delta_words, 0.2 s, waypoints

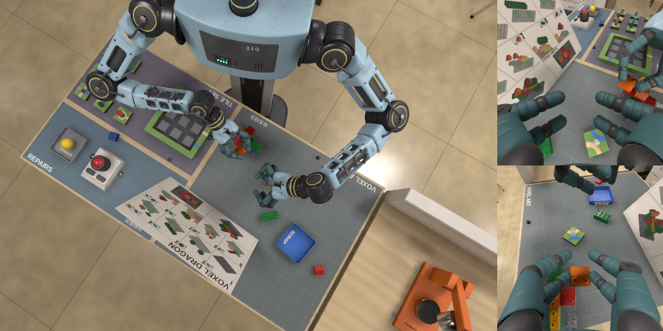R -33 974 201, 51 70 -50, -69 0 -72, 22, tips 19 -19 131, 19 19 131, -19 21 131, -19 -21 131. L 19 934 78, -76 64 9, 12 0 99, 34, tips 19 25 109, 19 -25 110, -19 -25 110, -19 25 110. Base. Camera 1115, -1 99 15, 100 1 0

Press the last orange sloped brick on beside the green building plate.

R right 52 down 44 away 38 ccw 4 close 1t500499500i500500501m500466483r500533484 L near 1 tipaway 0 close 1t500500500i500500500m500500501r500501500 B500500500
